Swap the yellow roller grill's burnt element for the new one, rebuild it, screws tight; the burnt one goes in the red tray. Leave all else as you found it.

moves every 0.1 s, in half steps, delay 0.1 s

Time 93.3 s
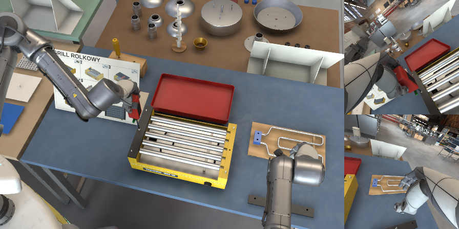C557 R584754372481597518570500572049t513518634i525583635m507584636r489584631e530685270 L447739423502600500475501403036t514476634i526425635m507424635r489453560e364663439

Lt504462487
Lt504462487
Lt504462487
Lt504462487
Lt504462487
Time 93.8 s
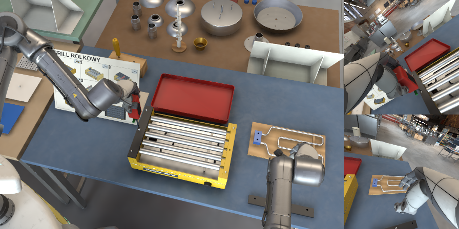C557 R584754372481597518570500572049t513518634i525583635m507584636r489584631e530685270 L447739423502600500475501403036t514476634i526425635m507424635r489453560e364663439

Lt504462487
Lt504462487
Lt504462487
Lt504462487
Lt504462487
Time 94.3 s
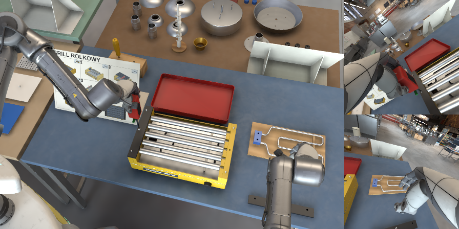C557 R584754372481597518570500572049t513518634i525583635m507584636r489584631e530685270 L447739423502600500475501403036t514476634i526425635m507424635r489453560e364663439

Lt504462487
Lt504462487
Lt504462487
R496498502 Lt504462487
R485500505498496499500 L497500500t504462487
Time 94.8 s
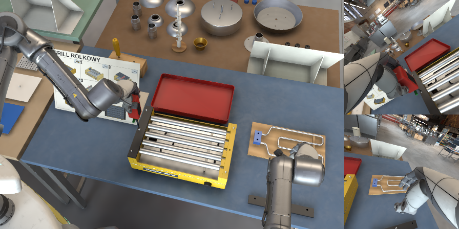C557 R584754372481597518570500572049t513518634i525583635m507584636r489584631e530685270 L447739423502600500475501403036t514476634i526425635m507424635r489453560e364663439

R470502511500488497500 L496488499t504462487
R440504520501476496500 L496468499t504462487e495480493
R411506529502464494500 L494450500500502500500t504462487e488470490
R388508535502452494500e502500510 L483444517500506500500t504462487e466474494
R375512540502446494500e503504518 L470448538500508500500t504462487e442484503
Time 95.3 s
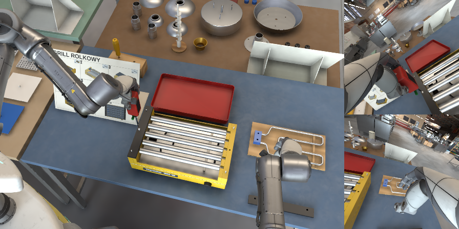C557 R570756377482597515553497585049t513518634i525583635m507584636r489584631e530685269 L447732424501600500474500403036t514476634i526425635m507424635r489453560e362659438

R370512546502444494500e505510525 L459450560500514500500t504462487e420492507
R370514549501444493500e505514534 L450452573500516500500t504462487e407498507
R369514547501444493500e507516541 L446450578500518500500t504462487e402500503
R368514545502444494500e506518548 L447448576501518498500t504462487e408502497
R371514542502444494500e505522555 L447448576501518498500t504462487e413504493
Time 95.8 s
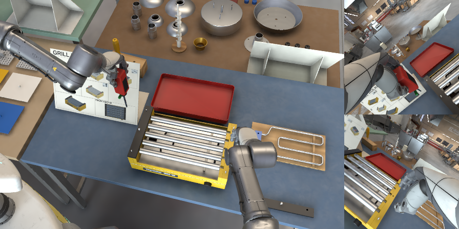C557 R537760388483598507504494600049t513518634i525583635m507584636r489584631e531686275 L435719441500600499461500408036t514476634i526425635m507424635r489453560e340656438

R371514544502444494500e505524565 L447448576500518500500t504463487e421506490
R371516544502444494500e501526575 L447448576502518501500t504463487e431506488
R368516545502444494500e499528581 L447448576503518500500t504462487e440506487
R370514543502446494500e493528587 L448450572501518498500t504462487e448504487
R370514543504446493500e487528597 L454454566500516500500t504462487
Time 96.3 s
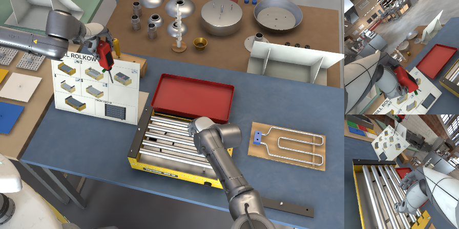C557 R503764400488599501454493589049t513518634i525583635m507584636r489584631e531691291 L422706462500600500446500416036t514476634i526425635m507424635r489453560e318657435

R371514542502444491500e480532602 L465466546502512501500t504462487
R374514541502444491500e472532608 L478476528503508500500t504463487
R375514543502446494500e462526610 L490486512t504463487
R374514541502446494500 L497492500500500500500t504463487
R383512536502450494500 L501496496t504463487
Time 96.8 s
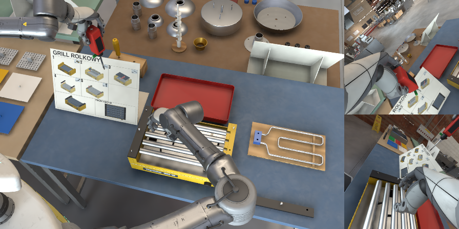C557 R469769412496600499416497554049t513518634i525583635m507584636r489584631e525698318 L415700472500600500439500421036t514476634i526425635m507424635r489453560e311658432

R399508531502456494500 Lt504463487
R426506521501468496500e455518570 Lt504463487
R453504512503480497500e469508545 Lt504463487
R479500503 Lt504463487
R494500498 Lt504463487
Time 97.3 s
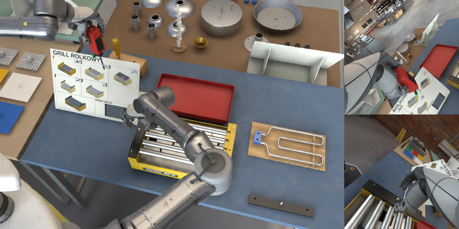C557 R448771418500600500403500525049t513518634i525583635m507584636r489584631e513702339 L415700472500600500439500421036t514476634i526425635m507424635r489453560e311658432

R501498496500500500500 Lt504463487
Lt504463487
Lt504463487
Lt504463487
R500498497 Lt504463487
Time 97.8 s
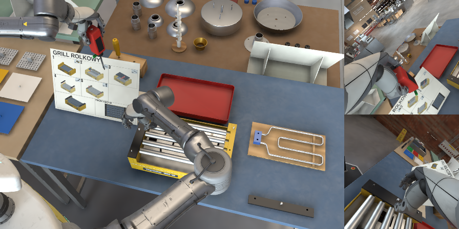C557 R448771418500600500403501525049t513518634i525583635m507584636r489584631e512702339 L415700472500600500439500421036t514476634i526425635m507424635r489453560e311658432

R501498496 Lt504463487
R505498494 L504494493t504463487
Lt504463487
Lt504463487
Lt504463487
L498496496t504463487
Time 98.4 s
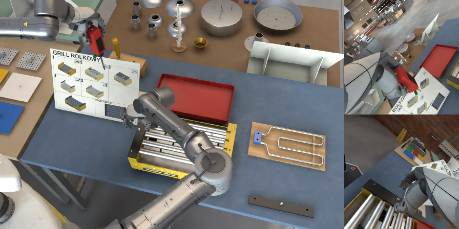C557 R449771418500600500403500525049t513518634i525583635m507584636r489584631e513702339 L415700471500600500439500421036t514476634i526425635m507424635r489453560e311658432

R498500496 Lt504463487
R498512496 Lt504463487
R500526497502500501500 Lt504463487
R500540497 Lt504463487
R500548497 Lt504463487
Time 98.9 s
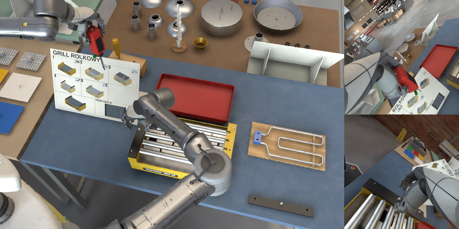C557 R448774418500600500403500525049t513518634i525583635m507584636r489584631e513704339 L415700471500600500439500421036t514476634i526425635m507424635r489453560e311658432

R500544497 Lt504463487
R501532496t500502500i500498500m500497499r500498500e495520503 Lt504463487
R500516494t501505500i500495500m500494499r500495500e495508506 Lt504463487
R498506496t501508500i500492500m500491500r500492500 Lt504463487
R500502497t502510500i500490500m500490500r500490500 Lt504463487
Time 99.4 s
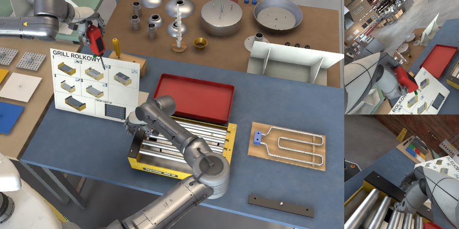C557 R448784418500600500403500525045t514520634i525581635m507581635r489582631e512710339 L415700471500600500439500421036t514476634i526425635m507424635r489453560e311658432

Rt500502500i500498500m499500500r500494500 Lt504463487
Rt501513497i499494498m500498499r500496500 Lt504463487
R500500497t502525492i498487496m500494497r500496499 Lt504463487
Rt502524493m500494498 Lt504463487
Rt502525492i499487496m500494498r500495499 Lt504463487
Rt502530490i499484496m500493498r500494499 Lt504463487
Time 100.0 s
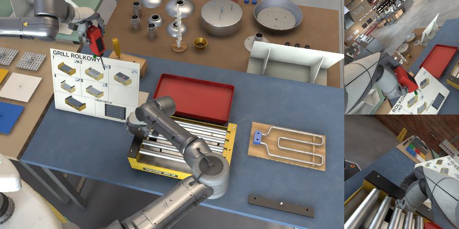C557 R448784418500600500403500525030t515528633i525573635m507574634r488574631e512710340 L415700471500600500439500421036t514476634i526425635m507424635r489453560e311658432

R500496497t503533487i499482494m500492497r500494498 Lt504463487
R500494497t502530490i499484496m499493498 Lt504463487
R500492497t501522494i499488497m499495499r500495499 Lt504463487
R498490496t501522493r500496499 Lt504463487
R500490494t501520494i498490497m500496499 Lt504463487
R501488496t501520494 Lt504463487
R500486497t501523493i499488497m500495498r500495499 Lt504463487
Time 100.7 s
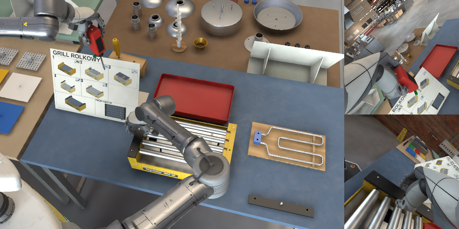C557 R448783418500600500403500525030t515528633i525574635m506574635r488574631e512710339 L415700471500600500439500421036t514476634i526425635m507424635r489453560e311658432

R500484497t502528490i499485495m500493497 Lt504463487
R500478497t502531489i499483495m500492497r500494498 Lt504463487
R501470496t502533488i498482494r500493498 Lt504463487
R509464492500504500500t502533487 Lt504463487
R523464488500508500500t502533487 Lt504463487
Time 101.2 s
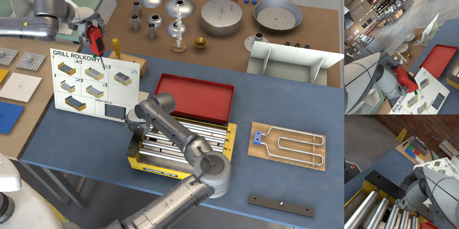C557 R448779418500600500403500525029t515528633i525573635m506574635r488573631e513707339 L415700471500600500439500421036t514476634i526425635m507424635r489453560e311658432

R550476480500518500500t502532487e525482466 Lt504463487
R576490471500526500500t502532488m500492497e538484441 Lt504463487
R594496462500532500500t502532488e543482429 Lt504463487
R602496459500536500500t502532488e541486422 Lt504463487
R602496459500538500500t502531488e536486422 Lt504463487
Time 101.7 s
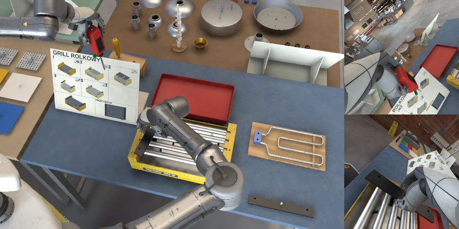C557 R464774413500600500410500543029t515528633i524574635m507574635r488573631e521702326 L415700471500600500439500421036t514476634i526425635m507424635r489453560e311658432

R602496459500536500500t502531489i499483495e530488423 Lt504463487
R602496462500536500500t501531489e525490426 Lt504463487
R602496462500536500500t501530489r501494498e519486432 Lt504463487
R602498459500536500500t501530489 Lt504463487
R602498459500538500500t501530489 Lt504463487
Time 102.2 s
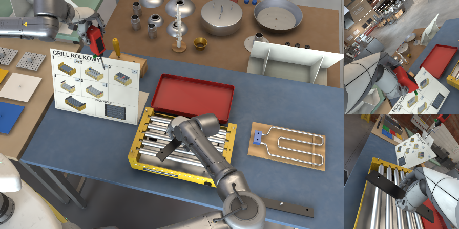C557 R492773403499600500430500571029t515528633i525574635m507574634r489573631e529697305 L415700471500600500439500421036t514476634i526425635m507424635r489453560e311658432

R601496460500538497500t501530489i498484495 Lt504463487
R601496460500536497500t501530489r500495499 Lt504463487
R602496462500536500500t501530489e504490453 Lt504463487
R602496462500536500500t501530489e501488459 Lt504463487
R602496462500536497500t501530489r500494498e500490463 Lt504463487
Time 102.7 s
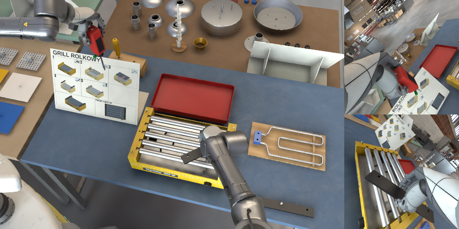C557 R520773393499600500458500591029t515528633i524574635m507574634r489574631e532695288 L415700471500600500439500421036t514476634i526425635m507424635r489453560e311658432

R601496460500538497500t501530489e501496469 Lt504463487
R601494460500538500500t501530489e499496470 Lt504463487
R602496459500536500500t501530489e500498482 Lt504463487
R601500460500536497500t501530489 Lt504463487
R597506465500536497500t501530489 Lt504463487
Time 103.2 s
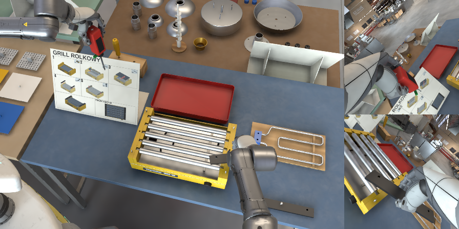C557 R548773383499600500491500600029t515528633i524574635m507574634r489573631e532692278 L415700471500600500439500421036t514476634i526425635m507424635r489453560e311658432

R579530470500530497500t501530489 Lt504463487
R561556476500522497500t501530489 Lt504463487
R545582481500516497500t501530489 Lt504463487
R536594486501514498500t501530489e504550532 Lt504463487
R529598488501512498500t501530489 Lt504463487
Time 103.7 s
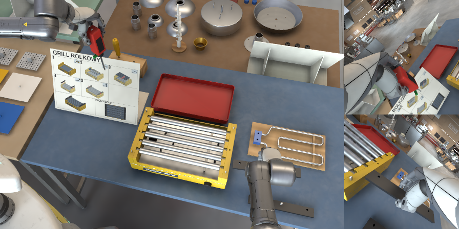C557 R568784376500600500516501599029t515528633i524574635m507574634r489573631e532698277 L415700471500600500439500421036t514476634i526425635m507424635r489453560e311658432

R526588488500510497500t500530489 Lt504463487
R519566490500508497500t500530489 Lt504463487
R511540494501506498500t500530489 Lt504463487
R503518497t500530489 Lt504463487
Rt500530489 Lt504463487
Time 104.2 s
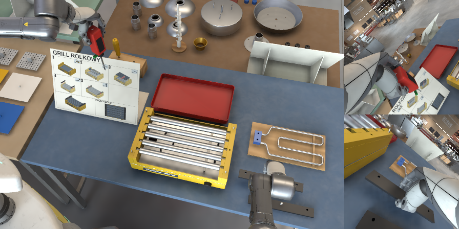C557 R575805374499600500525500597029t515528633i524574635m507574634r489573631e532710283 L416700471500600500439500421036t514476634i526425635m507424635r489453560e311658432

Rt500530489 Lt504463487
Rt500530489i499484495 Lt504463487
Rt500530489 Lt504463487
Rt500530489 Lt504463487
R494496500t500530489 Lt504463487
Rt500530489 Lt504463487
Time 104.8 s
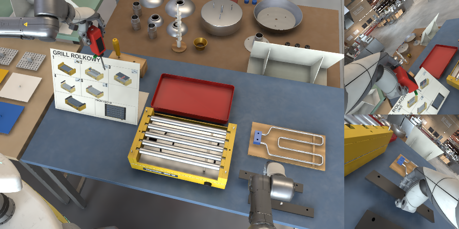C557 R576805374500600500525500597029t515528633i525574635m507574634r489574631e532711283 L416700471500600500439500421036t514476634i526425635m507424635r489453560e311658432

R494496500t500530489 Lt504463487m499519492
Rt500530489 Lt504463487
Rt500530489 Lt504463487
Rt500530489 Lt504462487
R493500499t500530489 Lt504462487
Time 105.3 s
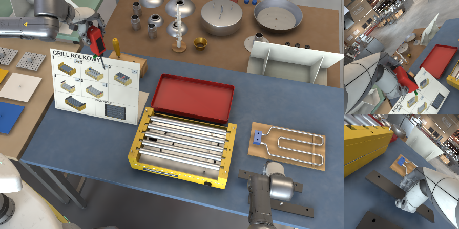C557 R575805374500600500525500597029t515528633i525574635m507574634r489574631e532710283 L416700471500600500439500421036t514476634i526425635m506424635r489453560e311658432

R486508501t500530489 Lt504462487
R480516501498498499500t500530489 Lt504462487
R477520502t500529489 Lt504462487
R482520503500498500500t500529489 Lt504462487
R489518501t500530489 Lt504463487
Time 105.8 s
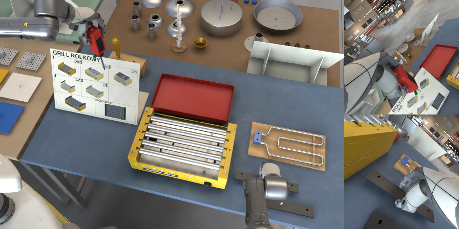C557 R572809375500600499524501597029t515528633i525574635m507574634r489574631e532712283 L415700471500600500439500421036t514476634i526425635m506424635r489453560e311658432

R496512499t499516496i500492498m500496499r500497499 Lt504463487
R497504497t500501500i500500501m500500501r500500501 Lt504463487
Rt500499500i500501500m500501500r500501500 Lt504462487
R497498497 Lt504462487
Rt500500499i500501499m500501499r500501499 Lt504462487
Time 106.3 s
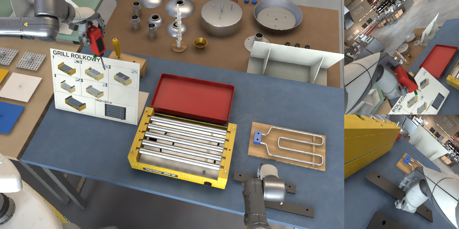C557 R571812375500600500524500597033t515526634i525575635m507575635r489575631e531714284 L416700471500600500439500421036t514476634i526425635m506424635r489453560e311658432

Ri500501500m500501500r500501500 Lt504462487
Rt499496500i500505500m500505500r500505500 Lt504463487
Rt499493500i500506500m500506500r500506500 Lt504463487
Rt499494501r500505500 Lt504463487
R496490499t500498501m500501501 Lt504462487
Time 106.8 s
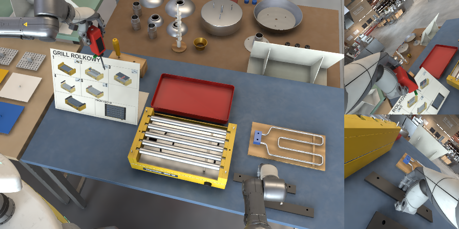C557 R571812375500600500524500597044t514521633i525581635m507581635r489580631e531714284 L415700471500600500439500421036t514476634i526425635m506424635r489453560e311658432

R496478499i500500501e502488504 Lt504462487
R496460499e503474500 Lt504462487
R490446499 Lt504462487
R475436502503500500500t501504500i500497500m500496500r500497500 Lt504463487
R454432505504500498500t501505500i500494500m500494500r500495500 Lt504463487
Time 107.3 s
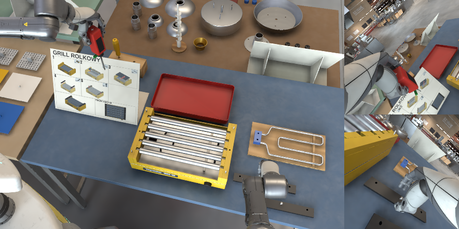C557 R570803375500600500524500597044t514520634i525581636m507581636r489581631e532709282 L416700471500600500439500421036t514476634i526425635m506424635r489453560e311658432

R430428511506500500500t501505500i500494500 Lt504463487
R410424515508500499500i500497499m500499499r500496500 Lt504462487
R401422517510500498500t501512498i499493499m500496499 Lt504462487
R396420516510500498500t500502500i500499500m500499500 Lt504462487
R395430517510500501500t500504499i500497500m500498500 Lt504462487
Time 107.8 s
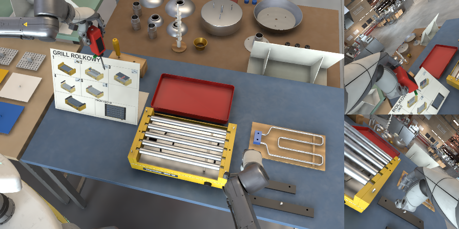C557 R550783379503600507524493597026t515531633i524572635m507574635r489575631e532703270 L415700471500600500439500421036t514476634i526425635m506424635r489453560e311658432

R391446519510500501500t499495501i500502501m500501501 Lt504463487
R385470519511500499500i500502500m500501500 Lt504463487
R378492521513500498500e499550513 Lt504463487
R373508522513500498500t500499500e499564528 Lt504462487
R371512520511500499500e497574537 Lt504462487
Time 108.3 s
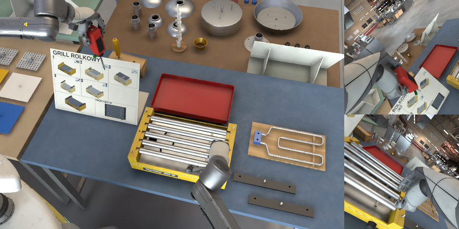C557 R520774385505598517525482595031t515527634i525574635m507574635r489575631e531708266 L415700471500600500439500421036t514476634i526425635m506424635r489453560e311658433

R377512520511500499500e494576543 Lt504462487
R391508519510500498500e492572546 Lt504462487
R413508515508498499500e490558542 Lt504463487
R442506508506498500500 Lt504463487
R469502502 Lt504463487
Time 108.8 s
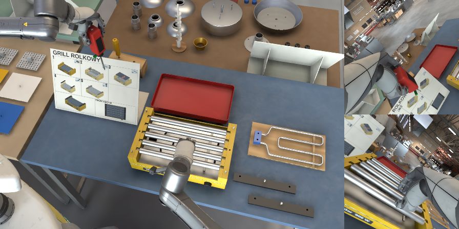C557 R492776390507596526524473593031t515527634i525574635m507575635r489575631e529726276 L415700471500600500439500421036t514476634i526425635m506424635r489453560e311658432

R487500499 Lt504462487
R496500499500500500500 Lt504462487
Lt504462487
Lt504463487
R500498497 Lt504463487
Lt504463487
R501498496 Lt504462487
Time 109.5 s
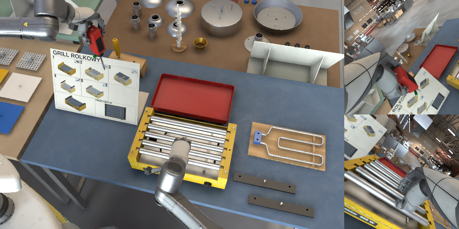C557 R490777390507596526524473593031t515527634i525574635m507575635r489575631e529729279 L415700471500600500439500421036t514476634i526425635m506424635r489453560e311658432

Lt504462487
Lt504462487
Lt504463487
R500500497 Lt504463487
Lt504463487
R500510497 Lt504462487
R498522499 Lt504462487
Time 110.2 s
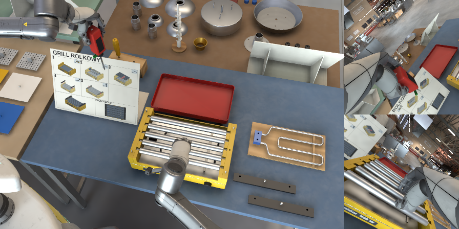C557 R490777390507596526524473593031t515527634i525574635m507575635r489575631e529729278 L415700471500600500439500421036t514476634i526425635m506424635r489453560e311658432

R498536499 Lt504462487
R500542497503500500500 Lt504463487
R498538496 Lt504463487
R498528496t500502500i500499500m500499500r500499500 Lt504463487
R498516499t501505500i500495500m500495500r500495500e499506504 Lt504462487
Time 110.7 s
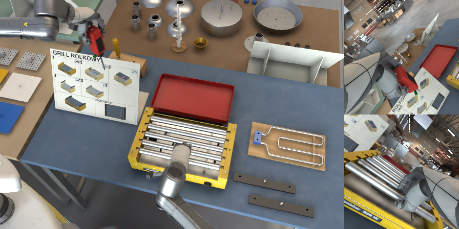C557 R490786390507596527524472593031t515527634i525574635m507575635r489575631e526736277 L415700471500600500439500421036t514476634i526425635m506424635r489453560e311658432

Ri500492500m500492500r500492500e500498506 Lt504462487
R500500497t501504500i500495500m500495500r500496500 Lt504462487
R500500497t501503500i500502500m500502500r500495500 Lt504463487
R500502497t500507499i499496499m500498499r500499500 Lt504463487
R500502497t502520493i499487496m499493497r500497499 Lt504463487
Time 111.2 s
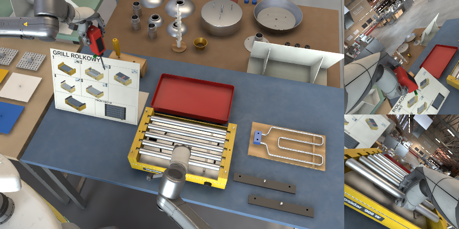C557 R490789390507596527524472593023t515531634i525570636m507570636r489569631e526737277 L415700471500600500439500421036t514476634i526425635m506424635r489453560e311658432

R500502497t504532486i498480493m499488496r500494498 Lt504462487
Rt504535484i498479492 Lt504462487
Rt504534485i497479492m500488496 Lt504462487
Rt504534485 Lt503463487
R500498497t503533485 Lt503463487
R500488497t503532486i498480493 Lt503463487
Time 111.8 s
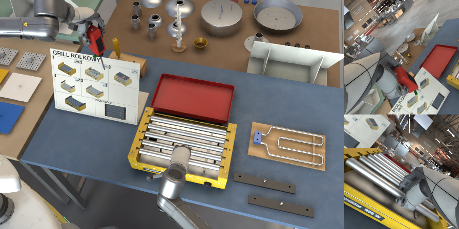C557 R490789390507596527524472593019t516534634i524569635m507569635r489569631e526737277 L415700471500600500439500421036t514476634i526425635m506424635r489453560e311658433

R500474497t503531487m499489496 Lt503462487
R500452497t503530488i498482494m499490496 Lt503462487
R497440497t502529488i498483494 Lt503462487
R489446501t502527489i498484494m500491496r500495499 Lt503463487
R479460509t502526490m500492497r500496499 Lt503463487
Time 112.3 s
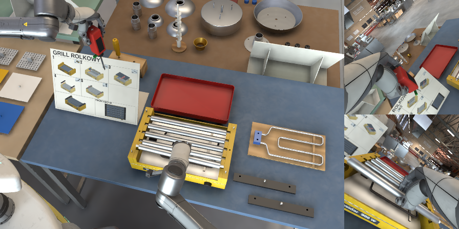C557 R490779390507596527524472593019t516534634i524568635m506569635r489568631e527732277 L415700471500600500439500421036t514476634i526425635m506424635r489453560e311658432

R455472524497500500500t502525491i499485495e501496559 Lt503463487
R430476537t502526490e493510587 Lt503462487
R414478547497500500500t502526490e483518607 Lt503462487
R407476549496500502500t502526490e473520617 Lt503462487
R403474551t502527490e464518620 Lt503463487
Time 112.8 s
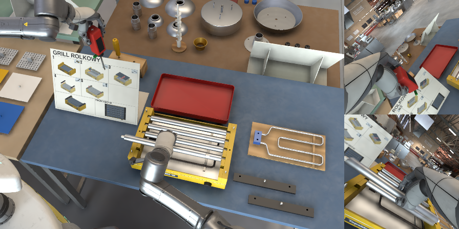C557 R474773399506597525524474593019t516533634i525568635m507568635r489568631e526733294 L415700471500600500439500421036t514476634i526425635m506424635r489453560e311658432

R403474548497500500500t502527490e459508621 Lt503463487
R403474548497500500500t502527490e450506618 Lt503463487
R404474549497500500500t502527490e444502613 Lt503462487
R406474551497500500500t502527490e438496608 Lt503462487
R404474549497500500500t502527490e436492601 Lt503462487
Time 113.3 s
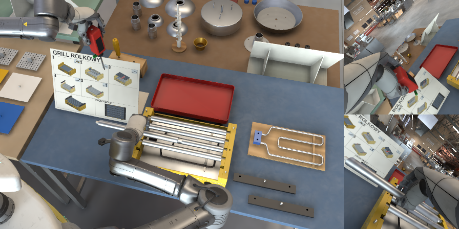C557 R448767413506597522525477594019t516533634i525568635m507568635r489568631e514736326 L415700471500600500439500421036t514476634i526425635m506424635r489453560e311658432

R404474549496500502500t502527490e431490594 Lt503463487
R406474548t502527490e427488587 Lt503463487
R406474548499500502500t502527490e422486581 Lt503463487
R406474548499500502500t502527490e419480575 Lt503462487
R406472548499498502500t502527490 Lt503462487
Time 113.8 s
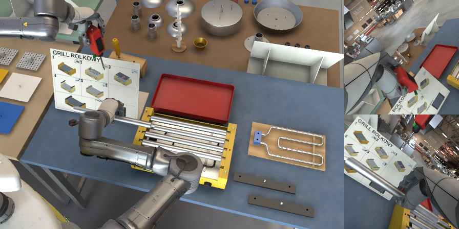C557 R422761427505598518525481595019t516533634i525568635m507568635r489568631e494733351 L415700471500600500439500421036t514476634i526425635m506424635r489453560e311658432

R410474546499498502500t502527490 Lt503462487
R425482538499500502500t502527490 Lt503463487
R444494528t502527490 Lt503463487
R471524515t502527490 Lt503463487
R492556503502500501500t502527490e491526495 Lt503462487
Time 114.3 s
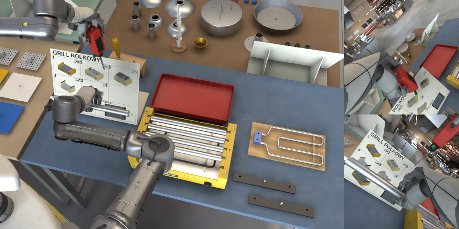C557 R402758437505599516525483595019t516533634i525568635m507568635r489568631e473729365 L415700471500600500439500421036t514476634i526425635m506424635r489453560e312658432

R501584496t501527490e500540484 Lt503462487
R503600497t501527490e499550480 Lt503462487
R501608496t501527490e494554479 Lt503463487
R501608496499498502500t501527490e493554478 Lt503463487
R501602496t501527490e493550478 Lt503463487
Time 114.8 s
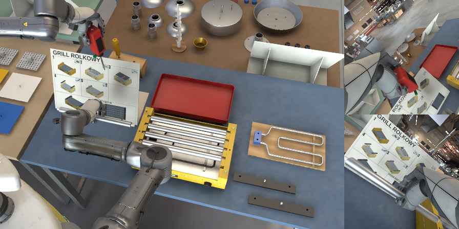C557 R401784438505599516525484595019t516533634i525568635m507568635r489568631e471739362 L415700471500600500439500421036t514476634i526425635m506424635r489453560e312658432

R501592496t501527490e487546481 Lt503462487
R501568496t501526490e488534487 Lt503462487
R501542496t501526490e491520492 Lt503462487
R501520496t501527490 Lt503463487
Rt501527490 Lt503463487
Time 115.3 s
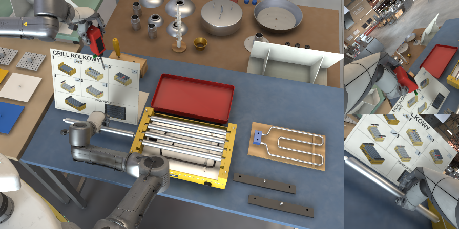C557 R401803438504599515525485596019t516533634i525568635m507568635r489568631e468749358 L415700471500600500439500421036t514476634i526425635m506424635r489453560e312658432

Rt501527490 Lt503463487
Rt501527490 Lt503462487
Rt501527490 Lt503462487
Rt501527490 Lt503462487
Rt501527490 Lt503463487
Rt501527490 Lt503463487
Rt501527490 Lt503463487
Rt501527490 Lt503462487
R500506497t501527490 Lt503462487
R500516497500500497500t501527490 Lt503462487
R498524496t501527490 Lt503463487
